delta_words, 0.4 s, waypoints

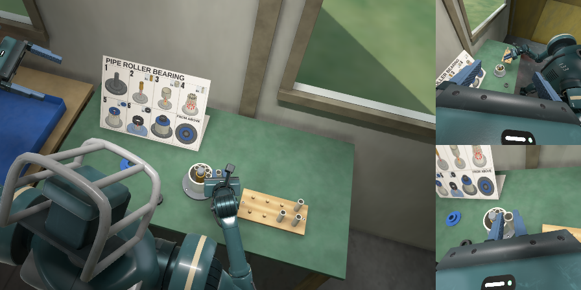R 79 1089 611, -6 56 83, 100 0 7, 20. L -375 699 650, 91 40 -9, -13 8 -99, 110. Base. Camera 1262, 6 83 55, 100 -7 0

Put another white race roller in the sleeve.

R left 64 up 1 away 12 ccw 8 close 6 L right 0 B500500500
